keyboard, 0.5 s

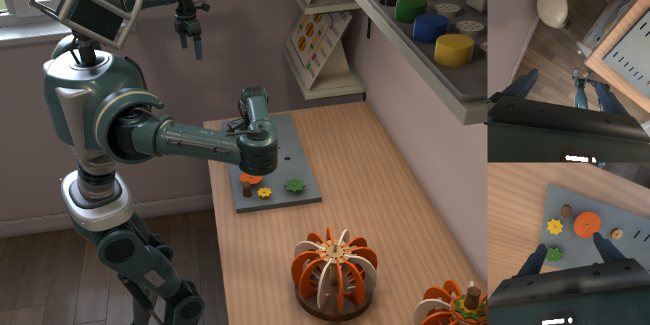R -22 919 1261, 0 100 0, -60 0 80, 89. L -242 796 1779, 0 100 0, 50 0 -87, 110. Base. Camera 1902, -4 59 81, 100 7 0

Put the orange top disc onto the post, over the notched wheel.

R> a23 f24 w34 q15
